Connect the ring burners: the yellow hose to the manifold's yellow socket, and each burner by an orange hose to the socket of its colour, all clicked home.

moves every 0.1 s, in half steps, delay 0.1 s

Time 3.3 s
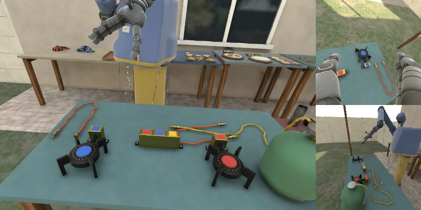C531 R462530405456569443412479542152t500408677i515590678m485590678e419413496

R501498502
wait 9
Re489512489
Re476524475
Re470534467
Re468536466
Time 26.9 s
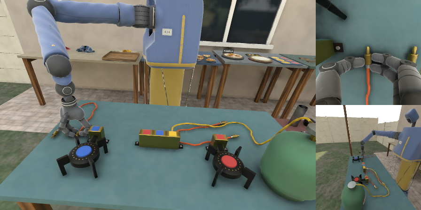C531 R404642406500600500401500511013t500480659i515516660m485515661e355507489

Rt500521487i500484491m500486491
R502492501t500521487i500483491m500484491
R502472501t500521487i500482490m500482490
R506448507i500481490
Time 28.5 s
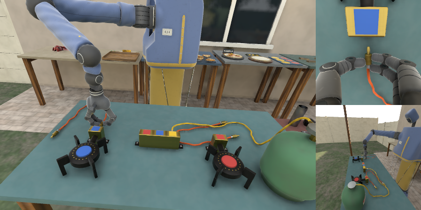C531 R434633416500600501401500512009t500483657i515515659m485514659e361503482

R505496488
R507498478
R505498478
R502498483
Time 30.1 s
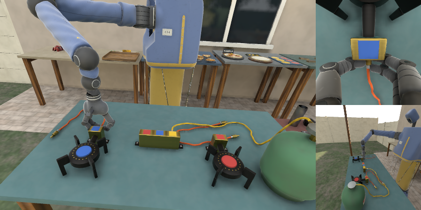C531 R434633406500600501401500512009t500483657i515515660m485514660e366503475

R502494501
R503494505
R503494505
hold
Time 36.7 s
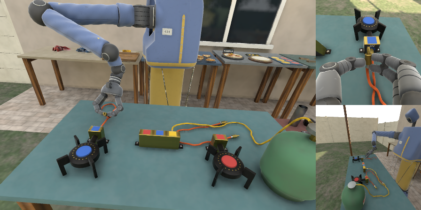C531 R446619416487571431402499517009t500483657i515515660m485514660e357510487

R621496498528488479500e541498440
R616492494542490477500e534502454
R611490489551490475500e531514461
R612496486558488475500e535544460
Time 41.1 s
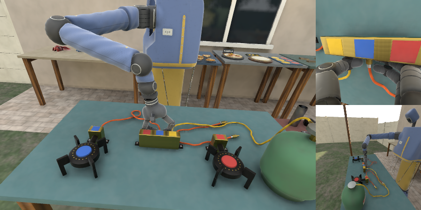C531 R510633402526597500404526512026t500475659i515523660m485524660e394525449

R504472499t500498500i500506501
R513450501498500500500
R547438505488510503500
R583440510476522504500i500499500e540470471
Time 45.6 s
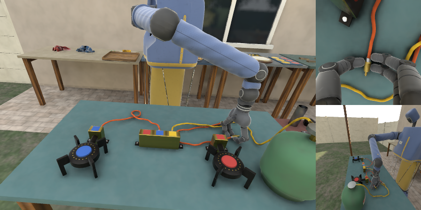C531 R606642408500600500464500593013t500480659i515515661m485516660e509513428

Rt500517490i500488492m500486492
R500494502t500523486i500482489m500481489
R499474502
R499452502500506500500i500482490m500481490
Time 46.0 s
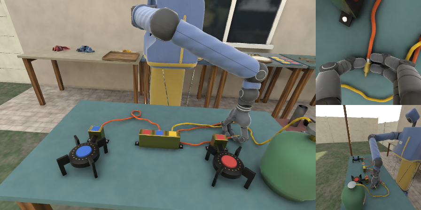C531 R606642408500600500464500593009t500483657i515514659m485514659e508513428

R493442506500530500500
R488444511500554500500e481468497
R479454516500568500500t500521487i500481489e479464497
R474468521500574500500e479472497
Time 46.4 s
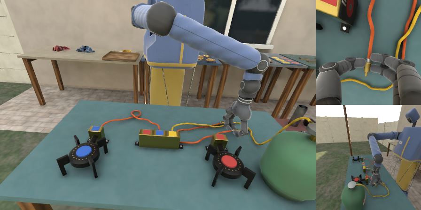C531 R604631409501600499485501599009t500483657i515514660m485514660e504506427

R468484522500576502500e474482496
R468494520500574502500e467504494
R467498517500574500500e470500495
R466498511500576500500e468492496
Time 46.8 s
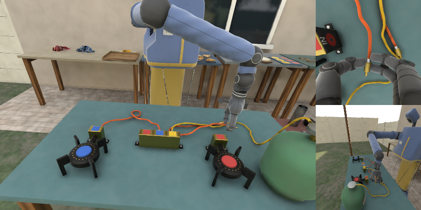C531 R598627413500600499540501592008t500483657i515513660m485515660e498502426

R464498503500574500500e466512494
R464498495500574500500e464508495
R462498489500576502500e470492497
R463500483500574502500e470502497
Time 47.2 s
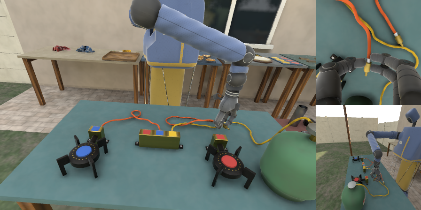C531 R589627413501600499587500550008t500483657i515513660m485515660e488501425

R466504480500566500500
R468512481500554500500
R476522487500534500500
R488528493500514500500
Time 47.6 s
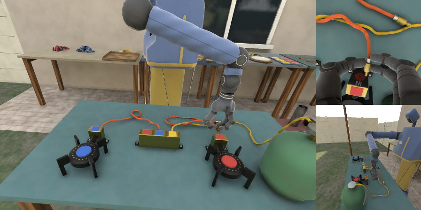C531 R581630409500600499600500506008t500483657i515513660m485515660e481506424

R498520499
hold
hold
hold
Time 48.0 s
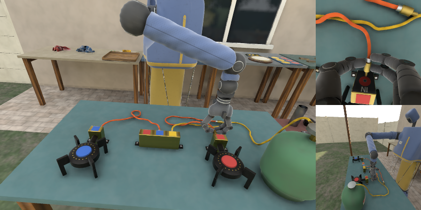C531 R580633408500600499600500503008t500483657i515513660m485515660e480508424

R499496496498502500500
R499496488
R500498484
R500498485
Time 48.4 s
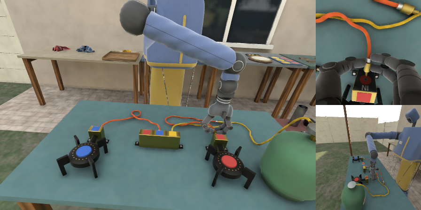C531 R579633406500600499600500502008t500483657i515513660m485515660e480508424

R501498487
R501496487
R501498487
R501498487
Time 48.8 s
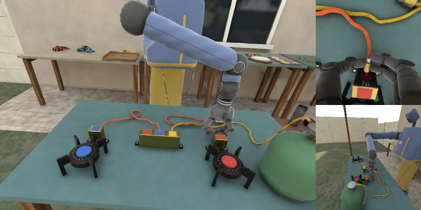C531 R579633403500600499600500503008t500483657i515513660m485515660e481508424

R500496485500502500500e506498500
R499496480e506496500
R500498477
R501498479
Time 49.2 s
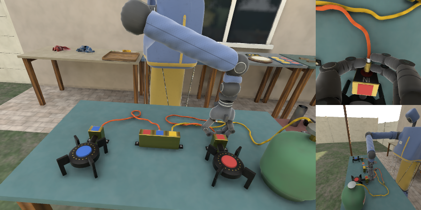C531 R579633400500600499600500502009t500483657i515514660m485515660e482507424

R499496478
R499496478
R500496492m500480489
R501496498
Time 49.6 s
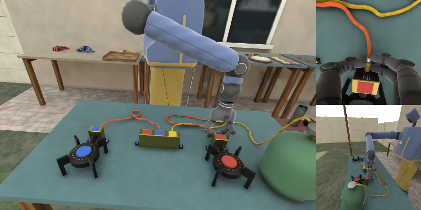C531 R579633399500600499600500502009t500483657i515514660m485515660e482508424

R501496504
R502496508
R502496508
hold
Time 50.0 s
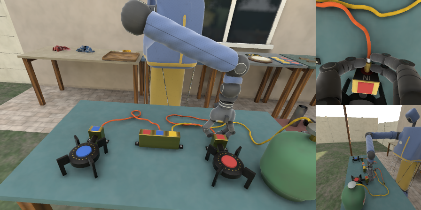C531 R579633399500600499600500502008t500483657i515513660m485515660e481507424

hold
R501496506t500519489i500483490m500482490
R501496504t500509495i500493495m500492495
Rt500497500i500505499m500504499
Rt500493502i500509500m500508500
Rt500492502i500509500m500508500
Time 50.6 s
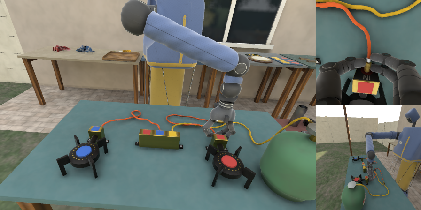C531 R579633399500600499600500502011t500482657i515515660m485516660e481507424

Rt500494501
Rt500498500i500502500m500502500
hold
Rm500499500
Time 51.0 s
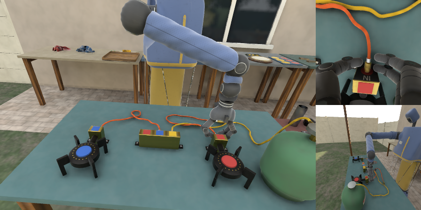C531 R579633399500600499600500502026t500475659i515523660m485524660e481507424

R502498501
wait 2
R503474505t500498500i500502500m500503500
R507448513500494500500
R518434539500470500500m500502500
R528438569500444502500e522440507
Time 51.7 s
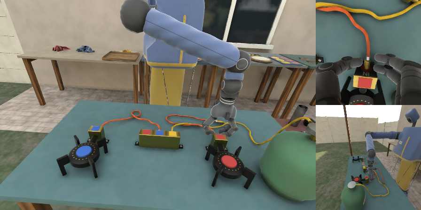C531 R580626401501600499600499507029t500473659i515525660m485525660e481501424

R535458582500430502500
R537478583500424502500
R537492581502422501500
R534500578502424501500e541474508
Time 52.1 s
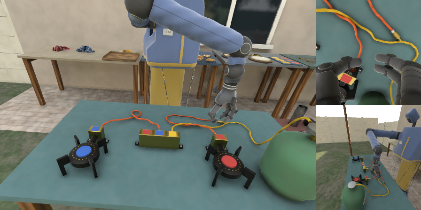C531 R587619416500600498586501551030t500473659i515525660m485525660e487493426

R535508580502424501500
R535514582502424501500
R531534575502432500500
R528548561502444500500
